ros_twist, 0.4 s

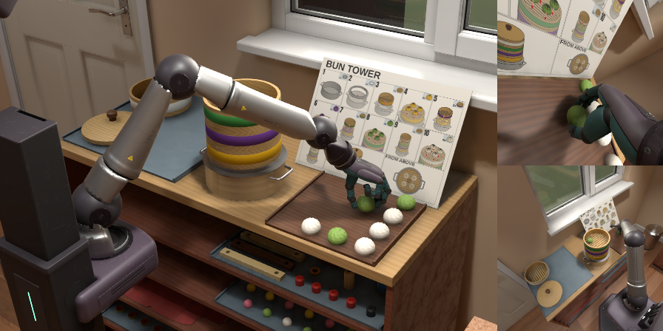R 522 -444 37, -6 -7 -100, 71 -71 0, 39, tips 15 18 124, 23 72 125, 6 72 125, -9 40 62, -21 39 56. Base. Camera -808 -1115 1045, 68 52 -52, 59 -81 -5

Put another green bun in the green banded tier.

twist: {linear: {x: -0.028, y: 0.119, z: 0.165}, angular: {x: 0.00, y: 0.00, z: 0.00}}
gripper: {position: 0.023}
thumb: {thumb_x: 0.000, thumb_y: 0.000, thumb_z: 0.000}
index: {index_x: 0.000, index_y: -0.002, index_z: 0.000}
middle: {middle_x: 0.000, middle_y: 0.000, middle_z: 0.000}
ring: {ring_x: -0.001, ring_y: 0.001, ring_z: -0.003}
little: {little_x: -0.001, little_y: 0.001, little_z: -0.003}
cmd_vel: {linear: {x: 0.000, y: 0.000}, angular: {z: 0.000}}
